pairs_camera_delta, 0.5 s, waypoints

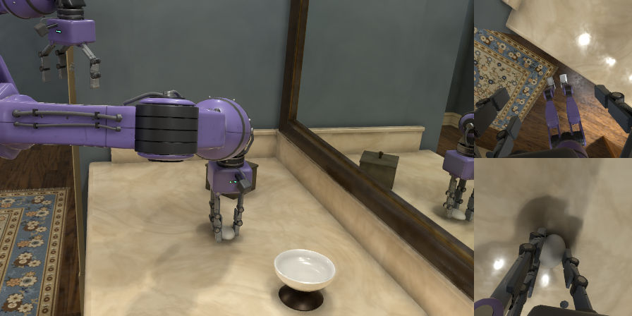R -25 166 1159, -6 94 34, 97 -2 23, 35. L -421 -191 1247, -6 94 34, 87 22 -45, 128. Camera 584, 6 -94 -34

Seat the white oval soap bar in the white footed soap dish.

R: position x=+12 y=-55 z=-33 rotation rx=+0.0 ry=+0.1 rz=+0.0 grip=-6
